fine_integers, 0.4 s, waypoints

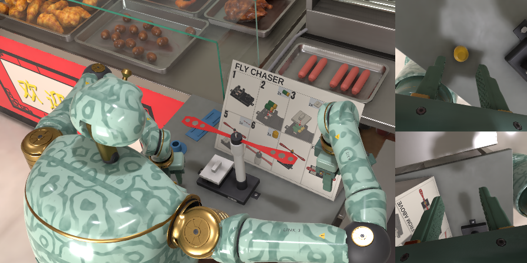R 423 -378 1029, 0 0 -100, -100 -1 0, 48. L 325 84 853, 14 7 -99, 51 -86 1, 42. Base. Camera -341 -650 2062, 52 46 -72, 55 -82 -13
42268,-37806,102879,-22347,22027,34,4773,32538,8371,85276,-29931,-8232,-2345,4195,0,0,0

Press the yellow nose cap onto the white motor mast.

42328,-37779,102889,-22342,22031,35,4773,32791,8568,84427,-29941,-8240,-2467,4195,3,-18,2
